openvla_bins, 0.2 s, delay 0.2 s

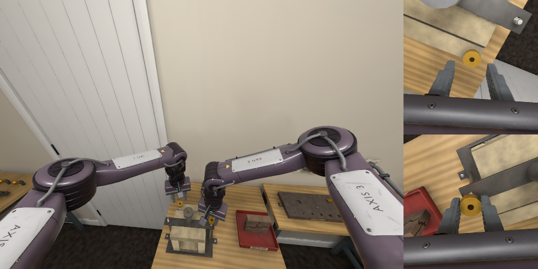R 43 373 585, 0 86 51, -93 -20 32, 28. L -108 313 657, 0 86 51, -97 11 -19, 44. Base. Camera 816, 0 -86 -51

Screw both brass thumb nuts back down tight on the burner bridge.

128 128 128 128 128 128 34 128 132 130 128 128 128 102 128 128 128
